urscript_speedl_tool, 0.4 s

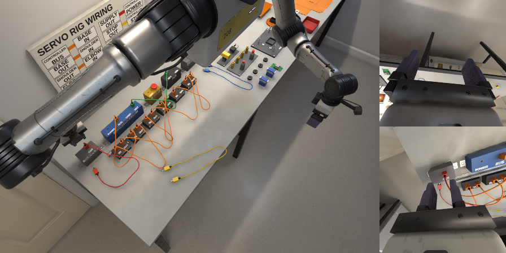R -426 818 441, -9 98 15, 70 -4 71, 31. L 503 816 543, 0 100 0, -61 0 -79, 94. Base. Camera 1760, 0 86 51, 100 0 0

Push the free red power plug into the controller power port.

speedl(in_tool([-0.079, -0.031, -0.029, -0.04, 0.60, 0.13]), a=5) # right
rq_move(136) # right
speedl(in_tool([0.000, 0.000, 0.000, 0.00, 0.00, 0.00]), a=5) # left
rq_move(0) # left
set_base([0.000, 0.000, 0.000])
